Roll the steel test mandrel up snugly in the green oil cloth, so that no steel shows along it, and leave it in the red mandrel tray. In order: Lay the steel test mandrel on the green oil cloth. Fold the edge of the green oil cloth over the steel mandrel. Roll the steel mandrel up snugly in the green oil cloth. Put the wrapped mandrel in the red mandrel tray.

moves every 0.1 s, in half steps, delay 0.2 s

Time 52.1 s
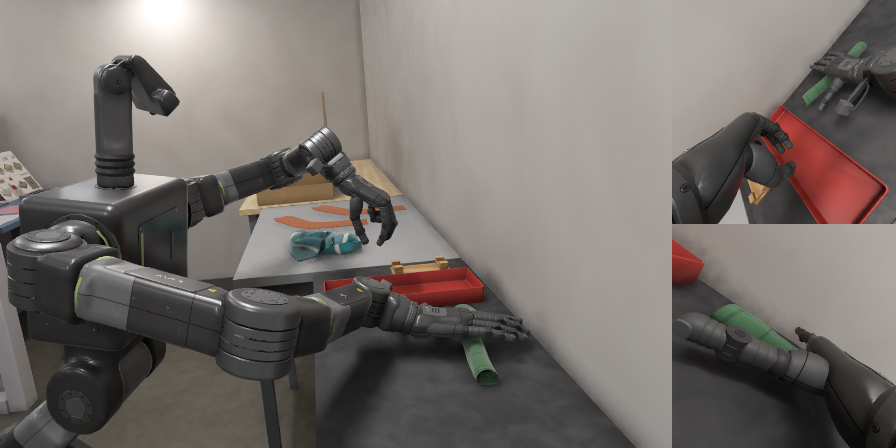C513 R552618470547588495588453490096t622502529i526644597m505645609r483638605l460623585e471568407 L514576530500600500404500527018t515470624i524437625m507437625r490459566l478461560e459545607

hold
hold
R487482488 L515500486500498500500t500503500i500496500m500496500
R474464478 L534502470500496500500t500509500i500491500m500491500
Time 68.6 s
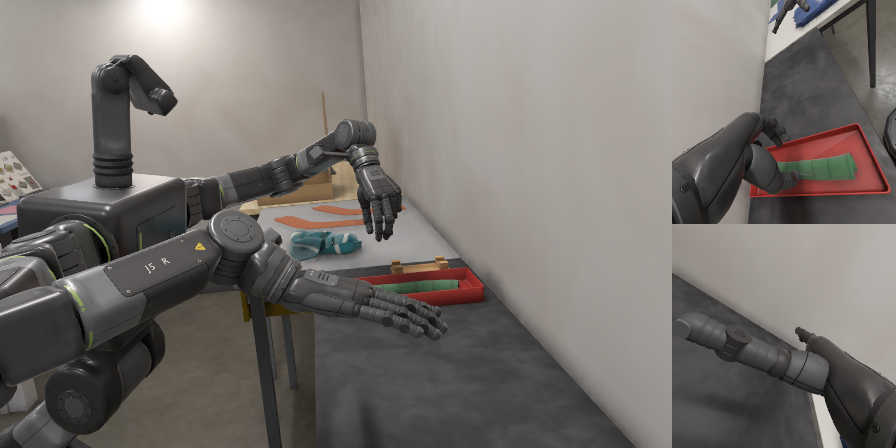C513 R505581409530595497595470489096t622502529i526644597m505645609r483638605l460623585e415547353 L515572531500600501462500592046t515483624i524422625m507423625r490460566l478460559e459550607

hold
hold
hold
hold
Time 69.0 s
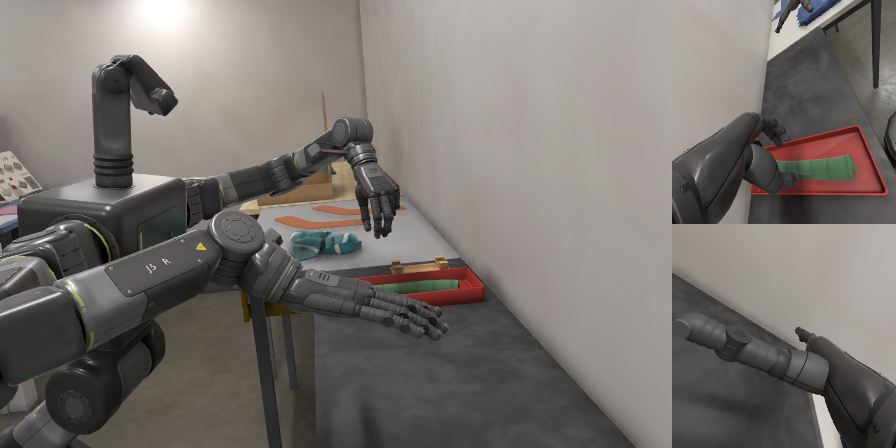C513 R505581409530595497595470489096t622502529i526644597m505645609r483638605l460623585e415547353 L515571532500600501460499592046t515483624i524422625m507423625r490460566l478460559e459550608

hold
hold
hold
hold
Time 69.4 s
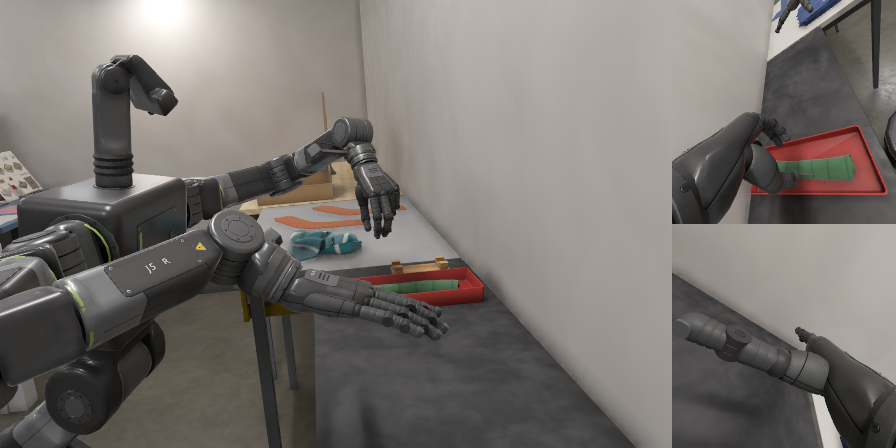C513 R505581409530595497595470489096t622502529i526644597m505645609r483638605l460623585e415547353 L515571532500600501460499592046t515483624i524422625m507423625r490460566l478460559e459550608

done
